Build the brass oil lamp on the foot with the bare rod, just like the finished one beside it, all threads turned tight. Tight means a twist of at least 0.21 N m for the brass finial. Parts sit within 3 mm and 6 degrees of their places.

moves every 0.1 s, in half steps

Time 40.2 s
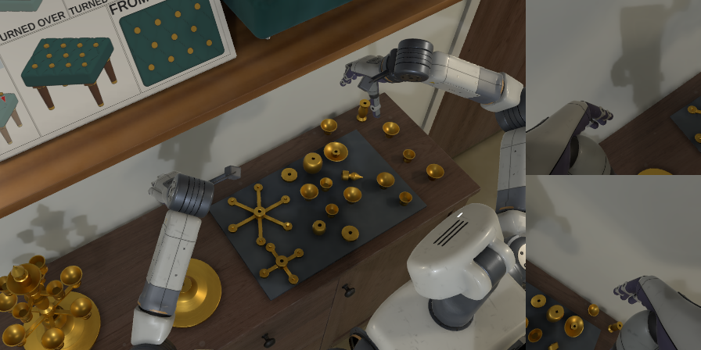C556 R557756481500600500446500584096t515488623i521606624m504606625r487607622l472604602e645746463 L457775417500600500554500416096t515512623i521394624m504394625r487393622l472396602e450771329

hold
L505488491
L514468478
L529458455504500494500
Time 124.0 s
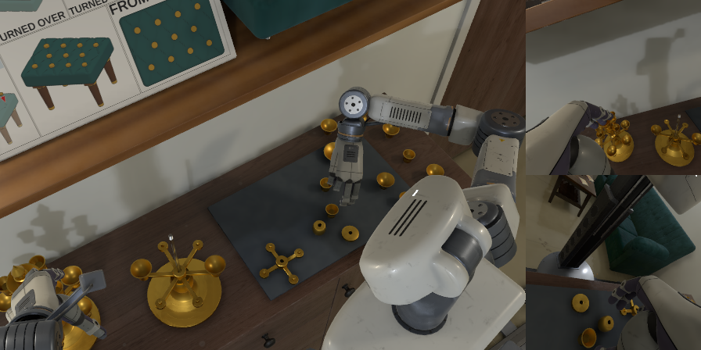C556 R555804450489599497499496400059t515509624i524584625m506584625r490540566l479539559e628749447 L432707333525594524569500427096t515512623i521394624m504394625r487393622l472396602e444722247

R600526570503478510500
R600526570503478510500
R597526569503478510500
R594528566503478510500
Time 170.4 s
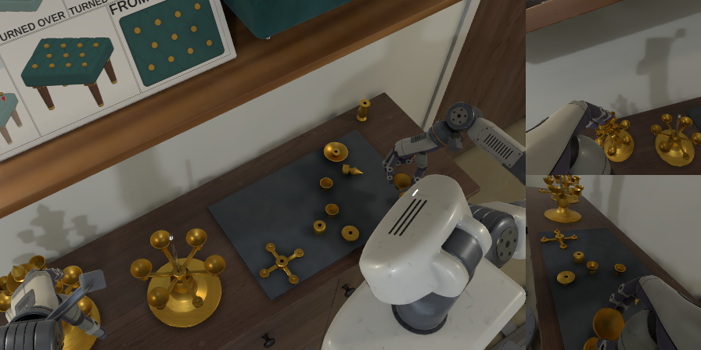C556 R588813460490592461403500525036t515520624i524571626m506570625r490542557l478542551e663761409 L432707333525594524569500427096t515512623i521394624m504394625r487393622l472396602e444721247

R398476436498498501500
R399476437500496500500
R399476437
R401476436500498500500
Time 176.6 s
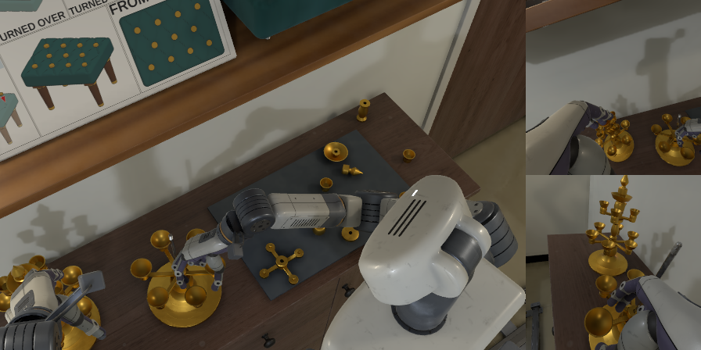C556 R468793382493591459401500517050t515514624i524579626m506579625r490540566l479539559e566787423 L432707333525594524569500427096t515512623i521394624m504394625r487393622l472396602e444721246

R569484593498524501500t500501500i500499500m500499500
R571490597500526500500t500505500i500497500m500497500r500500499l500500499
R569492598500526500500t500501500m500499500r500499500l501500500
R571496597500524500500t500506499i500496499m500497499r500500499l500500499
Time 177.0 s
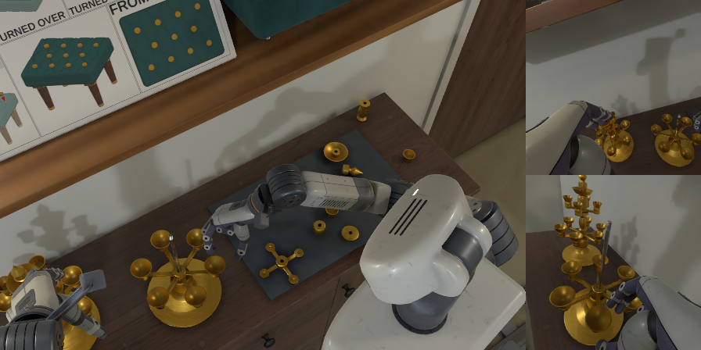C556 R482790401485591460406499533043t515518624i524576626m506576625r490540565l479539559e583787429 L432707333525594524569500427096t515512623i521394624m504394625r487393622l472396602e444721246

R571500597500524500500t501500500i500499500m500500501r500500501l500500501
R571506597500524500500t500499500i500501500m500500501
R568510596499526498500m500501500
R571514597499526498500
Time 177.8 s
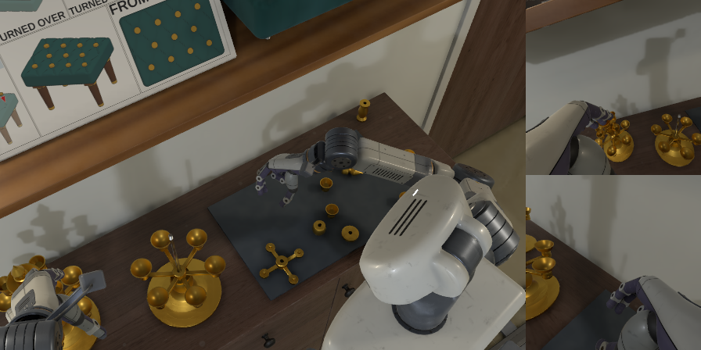C556 R509794439473590467422500563043t515518624i524576625m506576625r490540566l478539560e619779433 L432707333525594524569500427096t515512623i521394624m504394625r487393622l472396602e444721246

R571518597500526500500
R571516597500526500500
R571516597500526500500
R568516596500526500500
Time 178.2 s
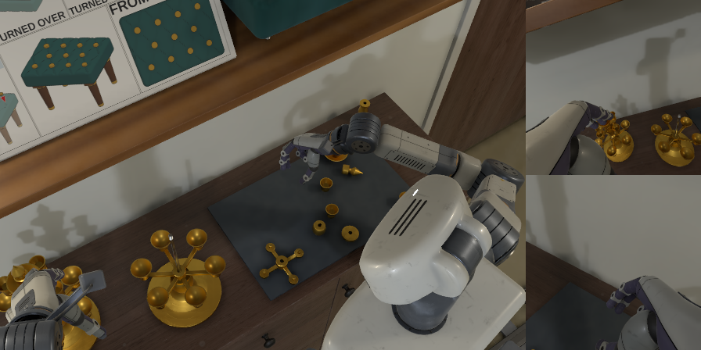C556 R522797458467590472434500575043t515518624i524576625m506576625r490540566l478539560e633773432 L432707333525594524569500427096t515512623i521394624m504394625r487393622l472396602e444721246

R570516595500524500500
R570516595500524500500
R570516595500526500500
R568516596500526500500
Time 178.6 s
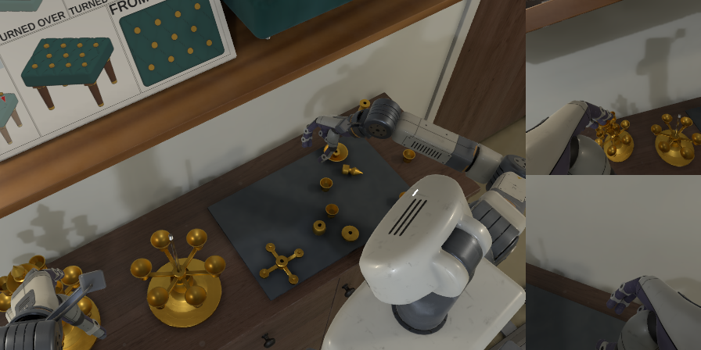C556 R536800477463590477448500585043t515518624i524576625m506576625r490540566l478539560e641768430 L432707333525594524569500427096t515512623i521394624m504394625r487393622l472396602e444721246

R568516596500526500500
R568518596502526499500
R571516597502526499500
R569516593500524500500
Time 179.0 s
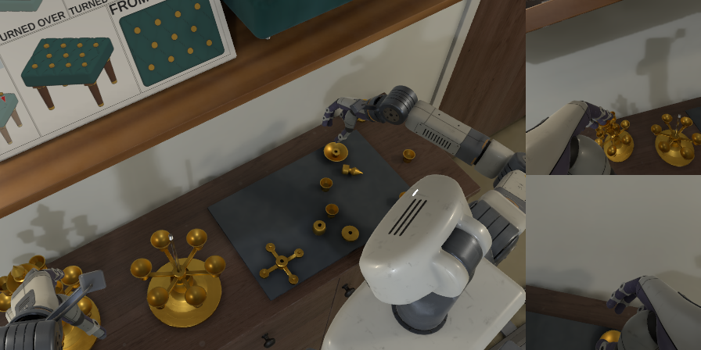C556 R549803496459590484463500593043t515518624i524576625m506576625r490540566l478539560e643765430 L432707333525594524569500427096t515512623i521394624m504394625r487393622l472396602e444721246

R570516595500526500500
R568516596500526500500
R567516594502526499500
R568516596500526500500
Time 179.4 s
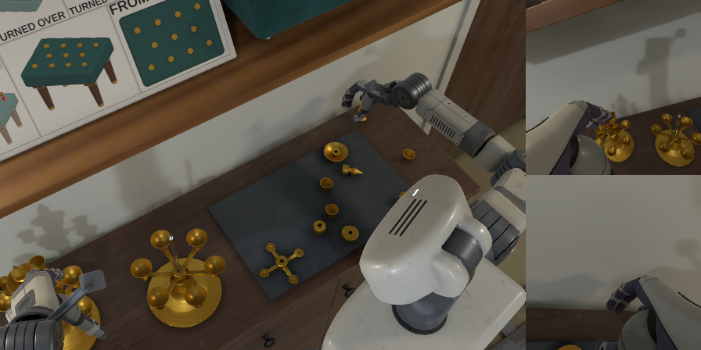C556 R563806515457590491480500598043t515518624i524576625m506576625r490540566l478539560e641765431 L432707333525594524569500427096t515512623i521394624m504394625r487393622l472396602e444721246

R565520589500524500500
R556524580500520500500
R540534556502516499500
R519538531
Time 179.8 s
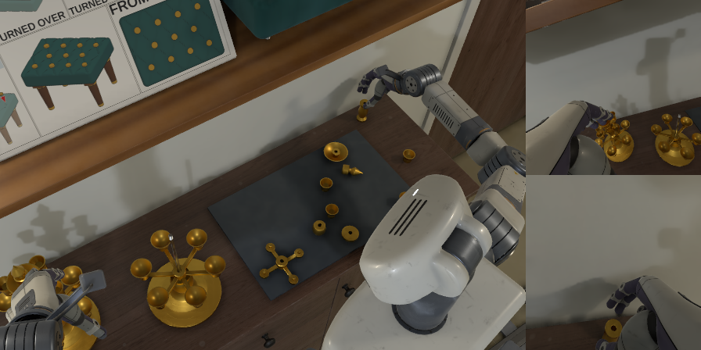C556 R574811531456590497494500600043t515518624i524576625m506576625r490540566l478539560e635767435 L432707333525594524569500427096t515512623i521394624m504394625r487393622l472396602e444721246

R506534508
hold
hold
hold
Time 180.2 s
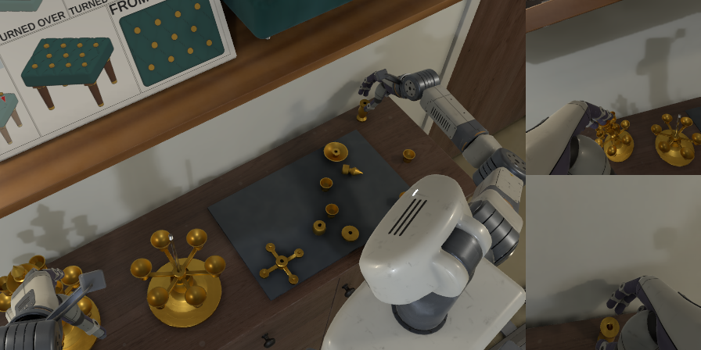C556 R575816532456590498495500600043t515518624i524576625m506576625r490540566l478539560e634768434 L432707333525594524569500427096t515512623i521394624m504394625r487393622l472396602e444721247

R500500500
R500502500
R500510500
R500520500
R501534502499500498500
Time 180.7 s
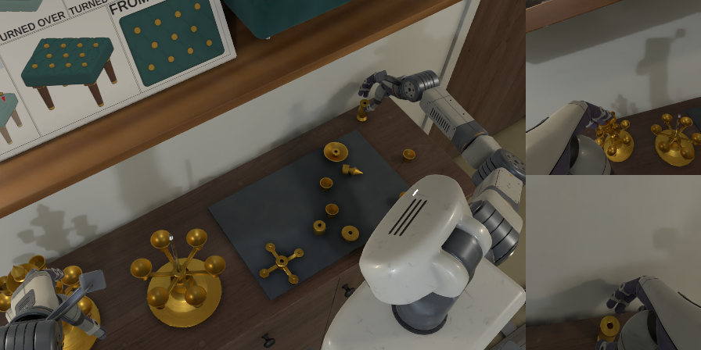C556 R575817532456590498495500600043t515518624i524576625m506576625r490540566l478539560e633769434 L432707333525594524569500427096t515512623i521394624m504394625r487393622l472396602e444721247

R501542502
R501542502
R500536500
R500524500
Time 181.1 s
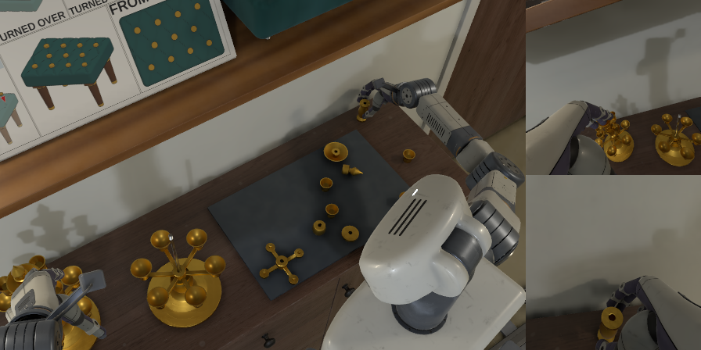C556 R575825532457590498495500600043t515518624i524576625m506576625r490540566l478539560e630772434 L432707333525594524569500427096t515512623i521394624m504394625r487393622l472396602e444721247

R500514500
hold
R500504500
hold
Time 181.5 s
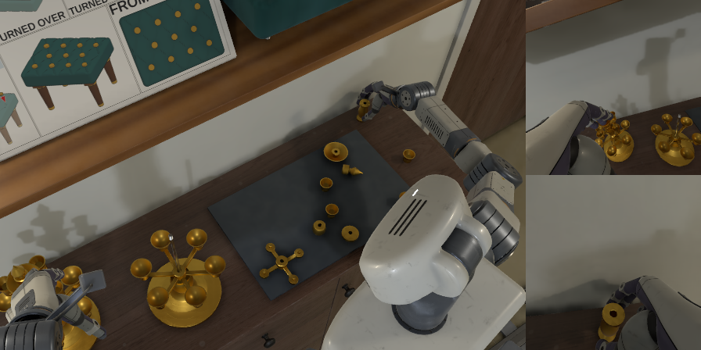C556 R575827532457590498495500600043t515518624i524576625m506576625r490540566l478539560e630773434 L432707333525594524569500427096t515512623i521394624m504394625r487393622l472396602e444721247

Rt500505500i500495500m500496500
hold
Rt500505500i500495500m500496500
Rt500504500i500495500m500496500
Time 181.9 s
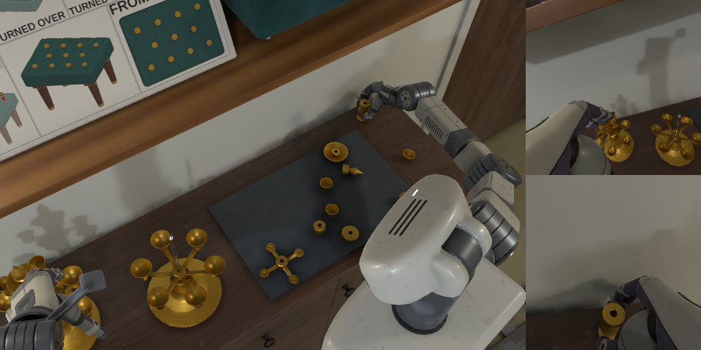C556 R575827532457590498495500600035t515522624i524571625m506572625r490540566l478539560e630773434 L432707333525594524569500427096t515512623i521394624m504394625r487393622l472396602e444721247

Rt500504500i500495500m500496500
Rt500504500i500495500m500496500
Rt500504500i500495500m500496500
Rt500504500i500495500m500496500
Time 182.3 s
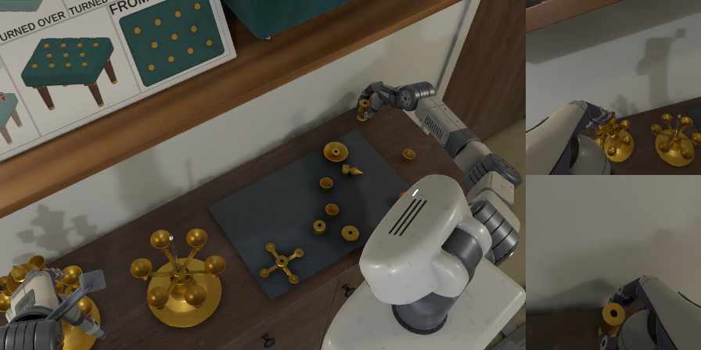C556 R575827532457590498495500600026t515526624i524565625m506567625r490540566l478539560e630773434 L432707333525594524569500427096t515512623i521394624m504394625r487393622l472396602e444721247

Rt500499500i500495500m500496500
Ri500499500m500496501
R500500500t500507498i499496498m500498499r500500499l501500499
Rt501520495i499492497m500495497r500500497l501500498
Rt503530490i498488496m500491495l501500497
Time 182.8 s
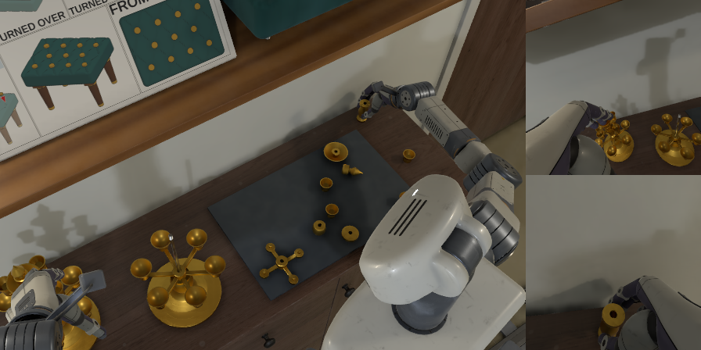C556 R575827532457590498495500600022t515527624i524563625m506564625r490540565l479539559e630773434 L432707333525594524569500427096t515512623i521394624m504394625r487393622l472396602e444721246

Rt503529490i498487496m500489495r500500497
R500492500i497485495m499488495r500500497l501500497
R500482500m499487495r500500497
R496464495r500500497l500500498
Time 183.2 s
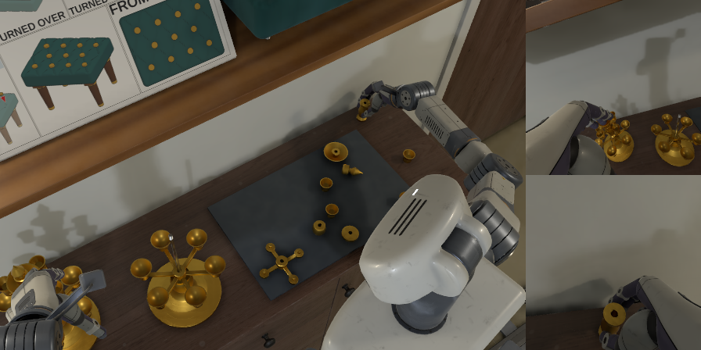C556 R575826532457590498495500600020t515529624i524563625m506565625r490540562l479539555e630772434 L432707333525594524569500427096t515512623i521394624m504394625r487393622l472396602e444721247

R489446487500496500500r500500497l500500498e528476502
R475438470500492500500
R453444447500486500500r500501497l500501498
R435450429501480502500
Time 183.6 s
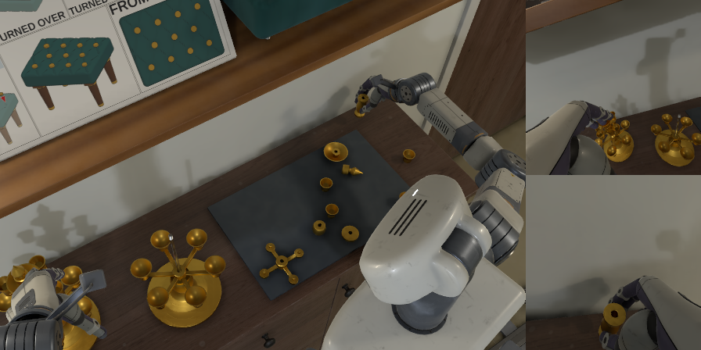C556 R570816527457590496490500600020t515529624i524563625m506564625r490540559l479539553e636768433 L432707333525594524569500427096t515512623i521394624m504394625r487393622l472396602e443722247

R427454422500478500500
R426456420498478501500r500501499l500501499
R425458418498478501500
R425456416498478501500
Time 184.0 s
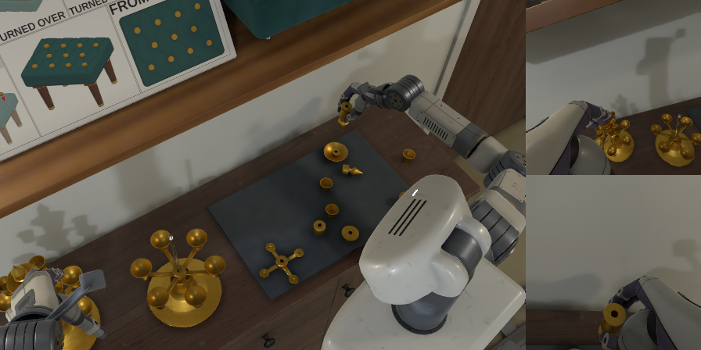C556 R556807511458590489476500597020t515529624i524563625m506564625r490541557l478541552e639767432 L432707333525594524569500427096t515512623i521394624m504394625r487393622l472396602e443722247

R426458415500478500500r499501499l500501499
R425456418500478500500
R425456418498476501500
R425456418498476501500
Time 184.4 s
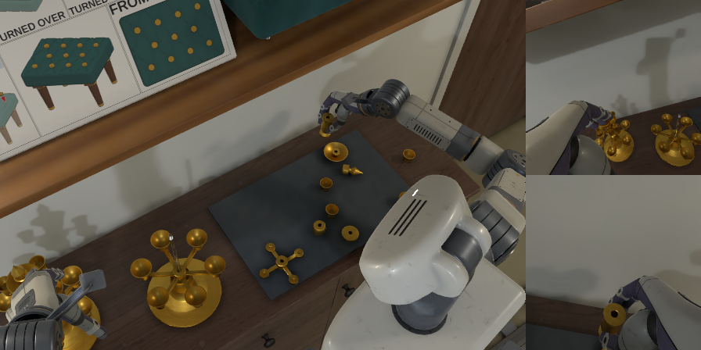C556 R541799495460590483462500592020t515529624i524563625m506564625r490542556l478542551e638767433 L432707333525594524569500427096t515512623i521394624m504394625r487393622l472396602e443722247

R425458418500478500500
R425456418501478502500
R425456418501478502500
R425456418498478501500
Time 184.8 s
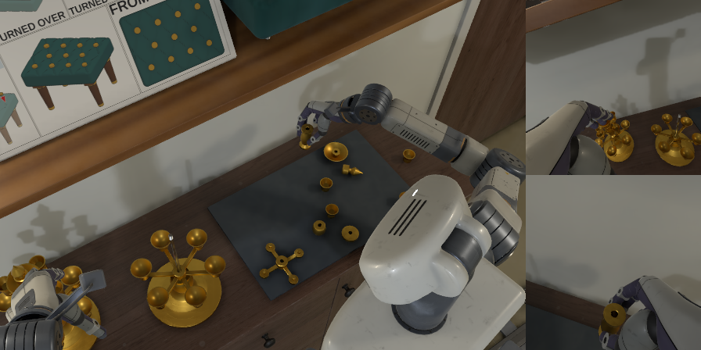C556 R527791479463590478448500586020t515529624i524563625m506564625r490542556l478542551e631770435 L432707333525594523569500427096t515512623i521394624m504394625r487393622l472396602e443722247

R425458418498478501500
R424456419500478500500
R425458418500478500500
R425456416500476500500
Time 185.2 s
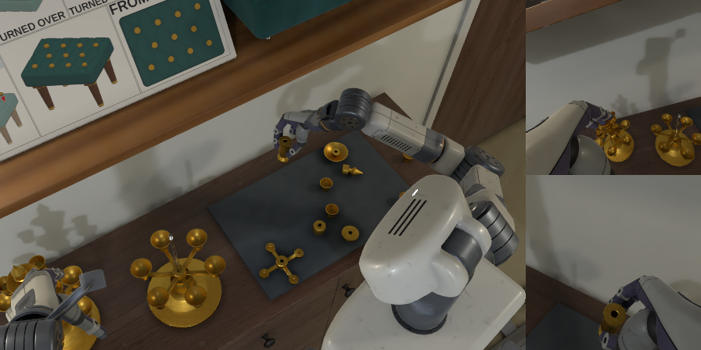C556 R512783462466590473437500577020t515528624i524562625m506564625r490542556l478542551e619772439 L432707333525594523569500427096t515512623i521394624m504394625r487393622l472396602e443722247

R425456416498476501500
R425456418500478500500
R425456418500478500500
R425458418500478500500
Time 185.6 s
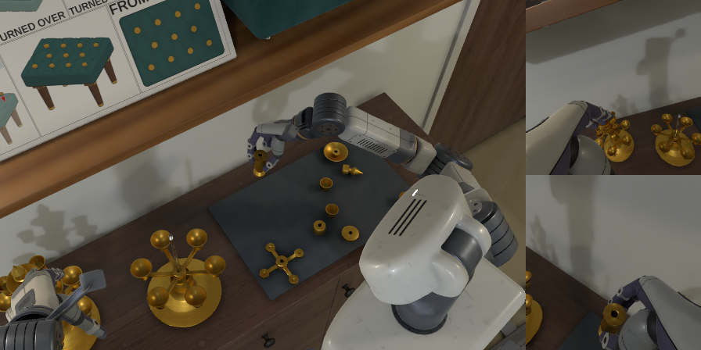C556 R498775446471590468425500567020t515528624i524562625m506564625r490542556l478542551e602773442 L432707333525594523569500427096t515512623i521394624m504394625r487393622l472396602e443722247

R426458420498478501500
R425456418498478501500
R425456418500478500500
R423456417500478500500
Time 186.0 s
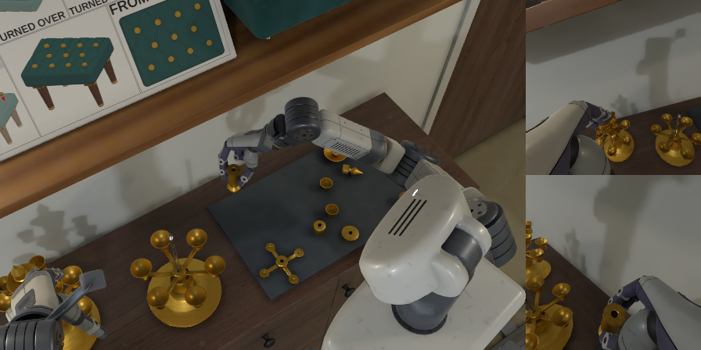C556 R483767430476590463416500554020t515528624i524562625m506564625r490542556l478542551e583771443 L432707333525594523569500427096t515512623i521394624m504394625r487393622l472396602e443722247

R425458418500480500500
R425456418501478502500
R425456418501478502500
R426458420498478501500
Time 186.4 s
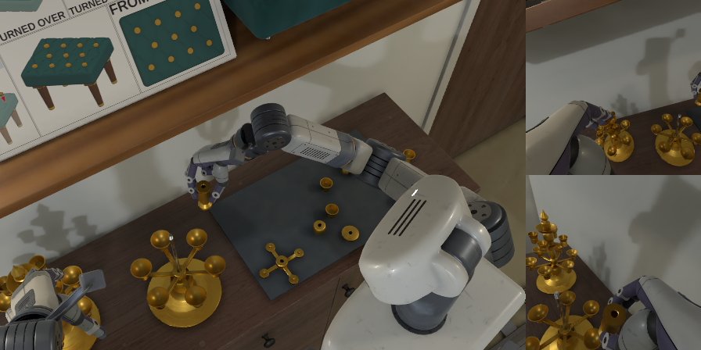C556 R468759414482590460409500541020t515528624i524562625m506564625r490542556l478542551e563766440 L432707333525594523569500427096t515512623i521394624m504394625r487393622l472396602e443722247

R429460421498480501500e419450483
R441466433500484500500e439444494
R459474455501488502500e461456497
R478484477
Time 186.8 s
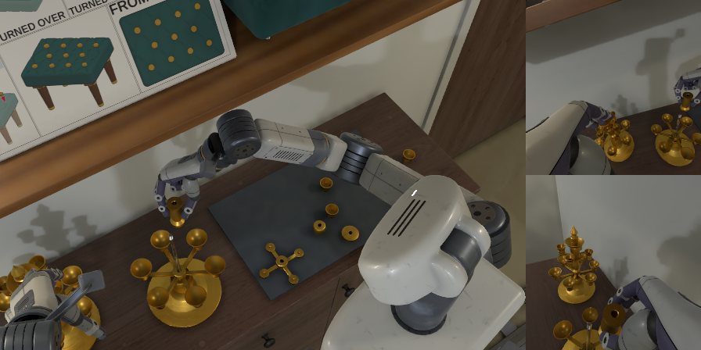C556 R457752400487590458405500530020t515528624i524562625m506564625r490542556l478542551e550757437 L432707333525594524569500427096t515512623i521394624m504394625r487393622l472396602e444721247

R491492491
hold
hold
hold
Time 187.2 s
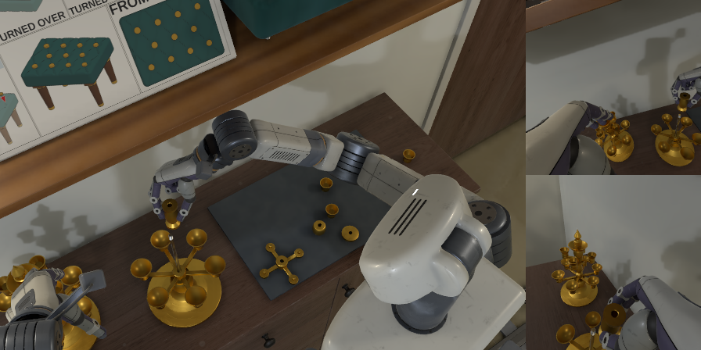C556 R455752399487590458404500530020t515528624i524562625m506564625r490542556l478542551e549756437 L432707333525594524569500427096t515512623i521394624m504394625r487393622l472396602e444721247

R498498492502500499500
R497498484
R496500473503500496500
R493502468505500496500
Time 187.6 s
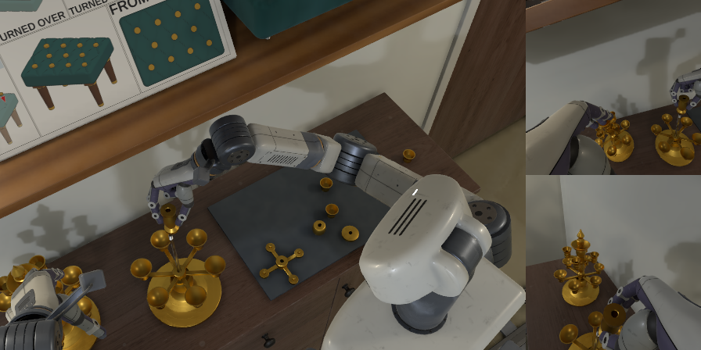C556 R455752396488591459405501530020t515528624i524562625m506564625r490542556l478542551e547756436 L432707333525594524569500427096t515512623i521394624m504394625r487393622l472396602e444721246

R494506474
R496510487
R500514496
R500512500
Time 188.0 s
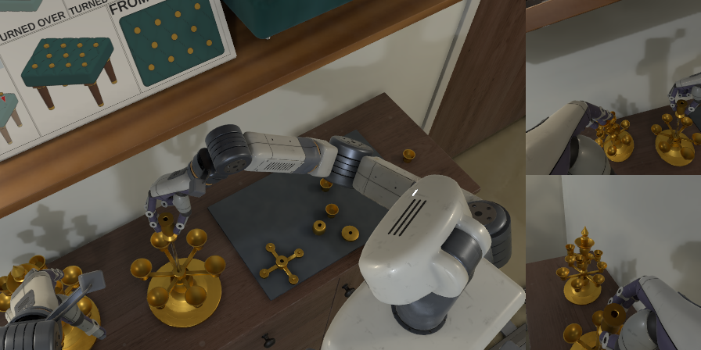C556 R454754393489591460404501530020t515528624i524562625m506564625r490542556l478542551e546756434 L432707333525594524569500427096t515512623i521394624m504394625r487393622l472396602e444721246

R501510502
R501506502
Rt505527490r500501499
hold
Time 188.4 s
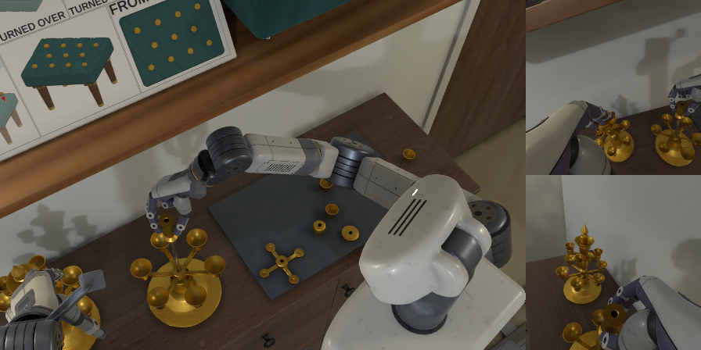C556 R454755393489591460404501530020t515528624i524563625m506564625r490542556l478542551e546757434 L432707333525594524569500427096t515512623i521394624m504394625r487393622l472396602e444721246

hold
R500512500
R500528500
R500558500
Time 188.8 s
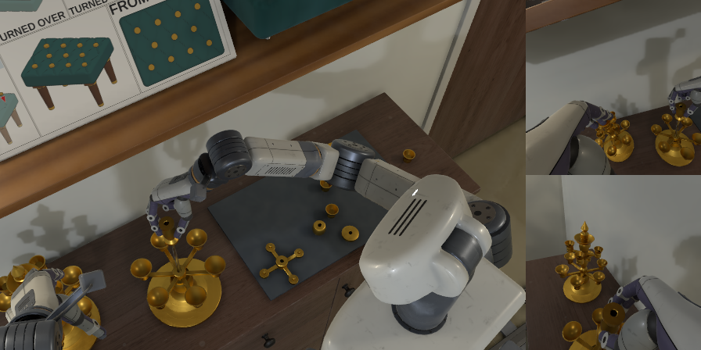C556 R454759393489591460404501530020t516528624i524563625m506564625r490543556l478542551e547759434 L432707333525594524569500427096t515512623i521394624m504394625r487393622l472396602e444721246

R500578500
R502594499
R502598499t502528490
R499602498
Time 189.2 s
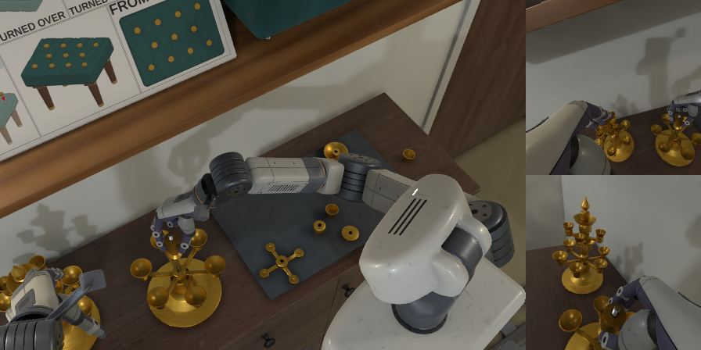C556 R454777393489591460404501530020t516528624i524563625m506564625r490543556l478542551e552768432 L432707333525594524569500427096t515512623i521394624m504394625r487393622l472396602e444721247

R499600498
R502586499
R502570499
R500542500
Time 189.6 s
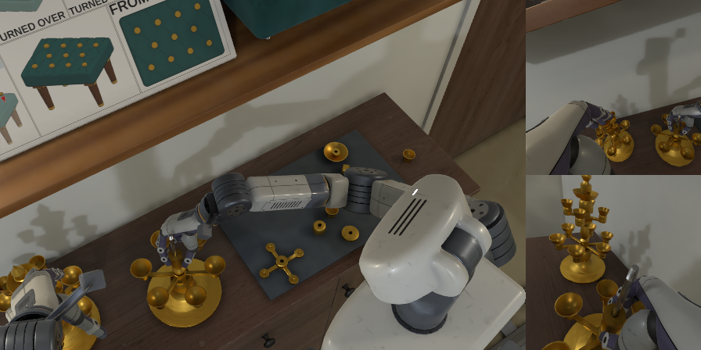C556 R454794393489591460404501529020t515528624i524562625m505564625r490543556l478542551e558776429 L432707333525594524569500427096t515512623i521394624m504394625r487393622l472396602e444721246

R500522500
hold
R500500500
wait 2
R500502500t502514496i499493498m500494497
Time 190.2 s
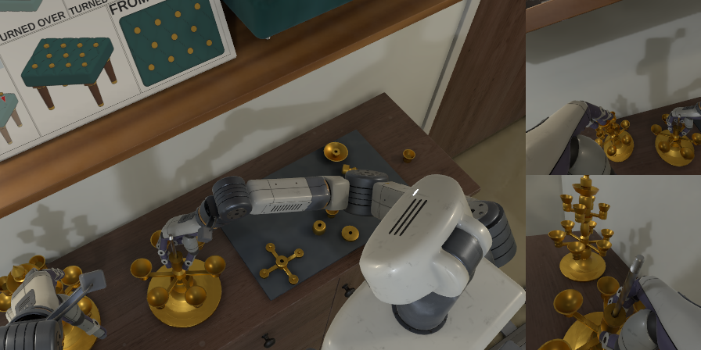C556 R454795393489591460404501530021t515528624i524563626m505565625r490543556l478542551e559777428 L432707333525594524569500427096t515512623i521394624m504394625r487393622l472396602e444721246

Rt500501500i500500501m500499500
Rt500498500i500502500m500502500
Rt500496500i500504500m500504500
Rt500491500i500511499m500511500r500499502l500499501
Rt500490499i500513499m500513500r500498506l501497503
Rt500494500i500509500m501507501r500499504l501498505
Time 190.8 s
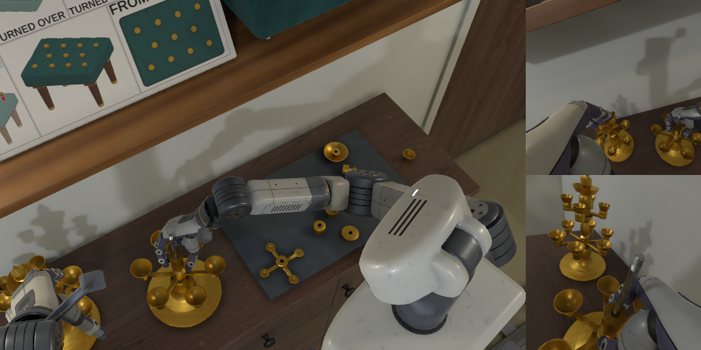C556 R454795393489591460404501530039t515520624i524573625m506575625r490541558l478540552e559777428 L432707333525594524569500427096t515512623i521394624m504394625r487393622l472396602e444721246

Ri500503500m501501500r500498504
Rr500499505l500500502
Rl500501503
R502494504r500501503e500492509
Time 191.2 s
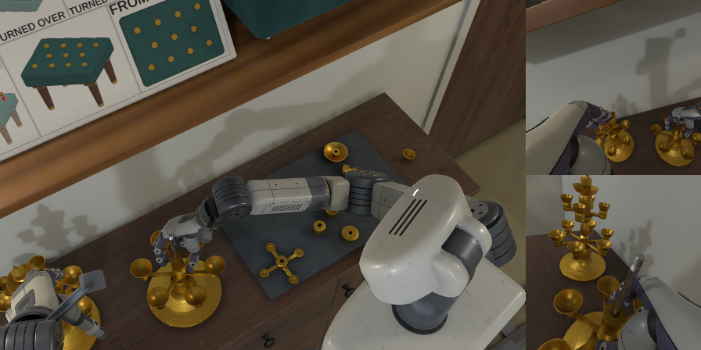C556 R454795393489591460404501530044t515517624i524576625m506576625r490540564l478539556e559777428 L432707333525594524569500427096t515512623i521394624m504394625r487393622l472396602e444721246

R503486512r500500502l500500502
R507470523l500500501
R510452531r500500501
R509428529l501500501
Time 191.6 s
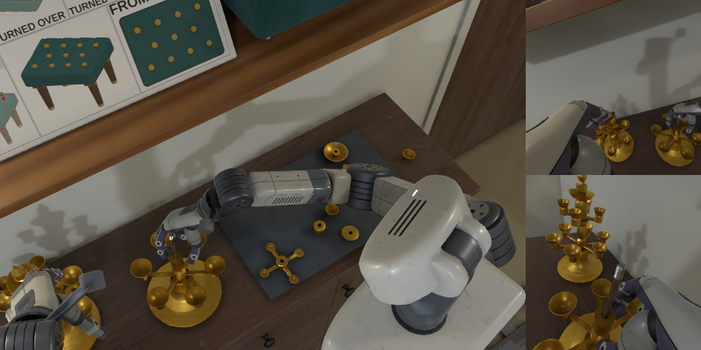C556 R455790397489591460405501530044t515517624i524576625m506576625r490540566l478540558e559774432 L432707333525594524569500427096t515512623i521394624m504394625r487393622l472396602e444721247

R506408517
R503408505
R500428500l500499501
R499458498
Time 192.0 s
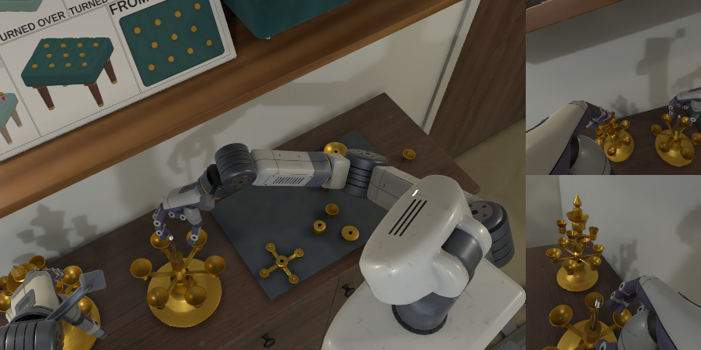C556 R456774399489591461405501530044t515517624i524576625m506576625r490540566l479539559e556767435 L432707333525594524569500427096t515512623i521394624m504394625r487393622l472396602e444721247

R500482500
hold
hold
hold
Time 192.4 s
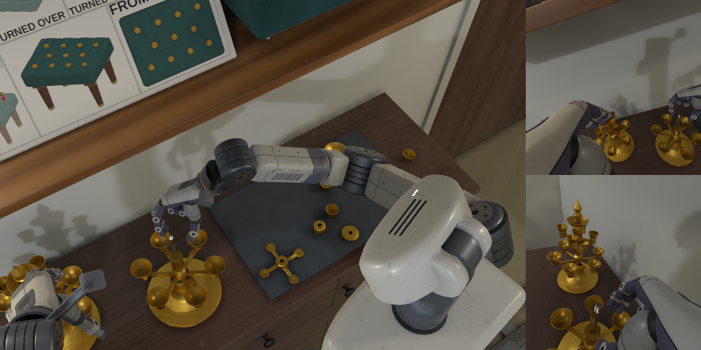C556 R456771399489591460404501530044t515517624i524576625m506576625r490540566l478539560e555766435 L432707333525594524569500427096t515512623i521394624m504394625r487393622l472396602e444721247

hold
Rt500497500i499504501m499496498
Rt500488502i497514502m499481487
Rt500478501i495520501m499473471
Rt500475498i494523497m500474456
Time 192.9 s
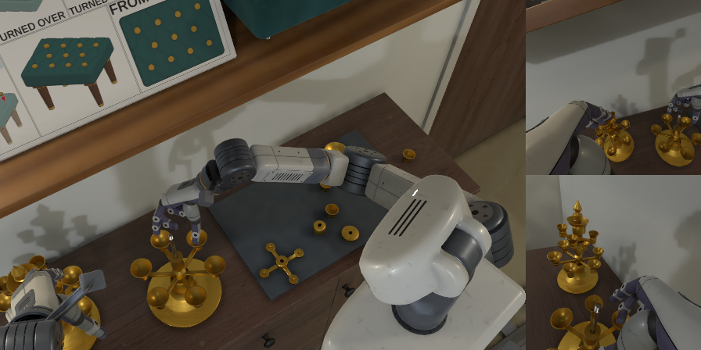C556 R456772399489591460404501530057t515501626i520593627m505552604r490540566l478539560e555766435 L432707333525594524569500427096t515512623i521394624m504394625r487393622l472396602e444721247

Rt500482497i494516497m501488466
Rm501496480
Rm500499493
hold
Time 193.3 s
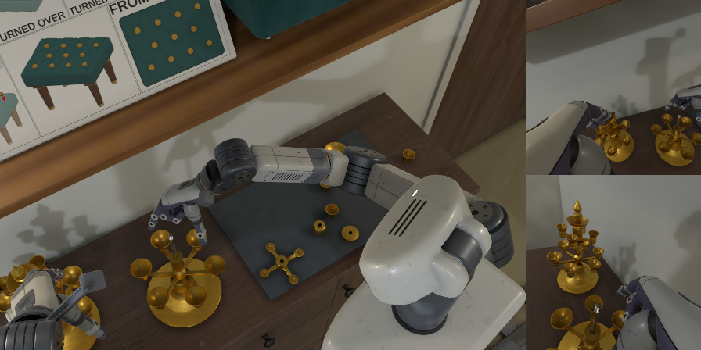C556 R456772399489591460404501530071t515488623i515605624m506544576r490540566l478539560e555766435 L432707333525594524569500427096t515512623i521394624m504394625r487393622l472396602e444721247

hold
Rm500500499
R501502502
R507508505496500500500
R515514513493500499500
R523520520489500501500e533528500
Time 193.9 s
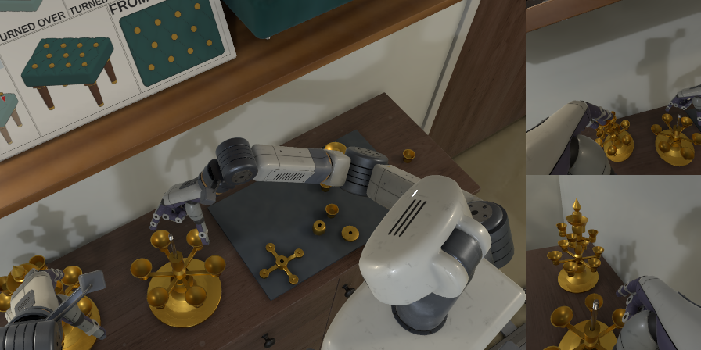C556 R457773400489590458405502530072t515488623i515605624m506544574r490540566l478539560e557767436 L432707333525594524569500427096t515512623i521394624m504394625r487393622l472396602e444721247

R532528525487500502500e542540495
R540536532484500503500e555548494
R549540537484502503500e565550491
R557546541481502502500e574552489
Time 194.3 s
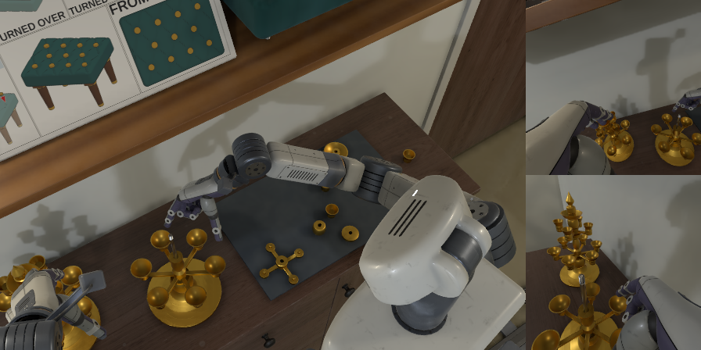C556 R464779405487586450405503530072t515488623i515605624m506544574r490540566l478539560e567776435 L432707333525594524569500427096t515512623i521394624m504394625r487393622l472396602e444721247

R568552545482504504500e585554484
R580558551482504504500e597554480
R589560553485506505500e605550474
R599562555488508503500e612542471
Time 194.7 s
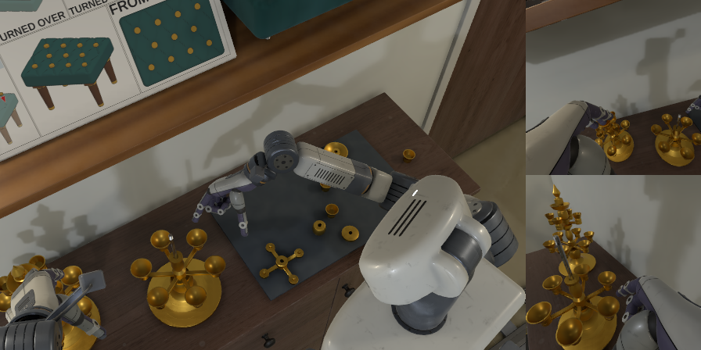C556 R479789415483579441405504532072t515488623i515605624m506544574r490540566l478539560e585786431 L432707333525594524569500427096t515512623i521394624m504394625r487393622l472396602e444722247

R606560551491508504500e619534466
R614558550495508503500e622522464
R620554547497508504500e626512462
R624548543501508502500e626500462
